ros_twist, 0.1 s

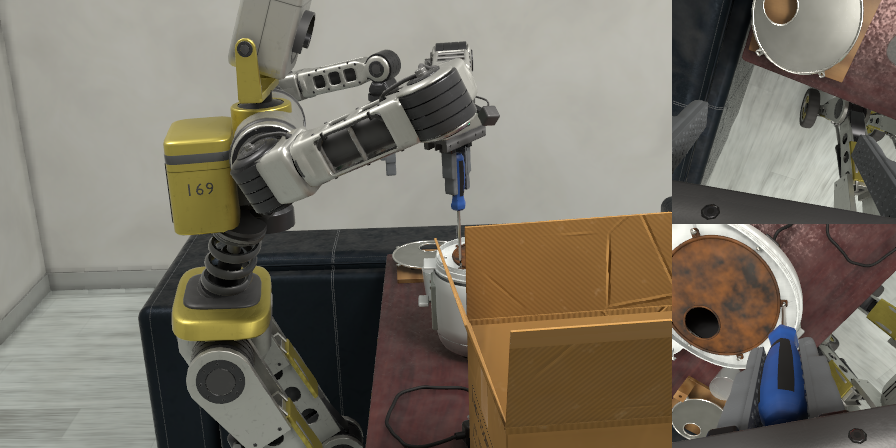R 358 -74 325, 2 2 -100, -71 -70 -3, 24. L 287 391 241, 0 0 -100, 0 -100 0, 110. Base. Camera 97 -1621 817, 3 94 -33, 100 -6 -7

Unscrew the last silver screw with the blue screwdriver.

right_twist: {linear: {x: 0.007, y: -0.003, z: 0.000}, angular: {x: -0.02, y: 0.00, z: 2.01}}
right_gripper: {position: 0.000}
left_twist: {linear: {x: 0.000, y: 0.000, z: 0.000}, angular: {x: 0.00, y: 0.00, z: 0.00}}
left_gripper: {position: 0.110}
cmd_vel: {linear: {x: 0.000, y: 0.000}, angular: {z: 0.00}}
